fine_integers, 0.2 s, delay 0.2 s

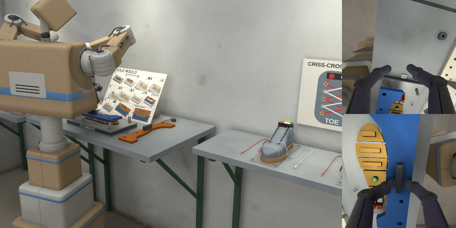R 250 -49 104, 0 0 -100, -96 28 0, 7, tips 0 -12 145, 0 12 146. L 349 240 161, 0 0 -100, 100 -2 0, 30, tips 0 23 146, 0 -23 147. Base. Camera -1235 -1091 593, 89 36 -28, 37 -93 0
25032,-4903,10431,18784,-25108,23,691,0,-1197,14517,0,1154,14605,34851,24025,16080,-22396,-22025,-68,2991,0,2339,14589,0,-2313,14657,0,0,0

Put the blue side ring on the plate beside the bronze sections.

25408,-4868,9996,19025,-25084,282,0,0,1815,12619,0,-3104,11395,34852,24051,16062,-22386,-22016,-78,3036,0,2390,14592,0,-2351,14659,-2,-1,2
